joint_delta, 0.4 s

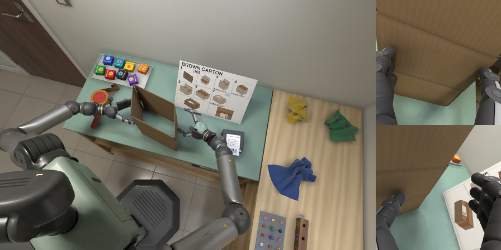R joints 64 23 -98 71 -13 34 111, 571 118 170, -3 94 -34, 84 21 50, 99, tips 0 -61 144, 23 56 147, 0 56 147, -23 56 147. L joints -40 48 15 99 -31 37 132, 414 360 141, 70 -69 -21, -63 -73 28, 126, tips 0 72 146, 23 -70 148, 0 -74 147, -23 -74 147. Torso joints 870. Base. Camera 291 -189 1224, 24 25 -94, 71 -71 0

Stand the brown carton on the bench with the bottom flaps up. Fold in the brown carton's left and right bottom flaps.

R521453477429479579476499t500502501i500499500m500499500r500499500 L444356539606587354504499t500499501i500496499 B500500500
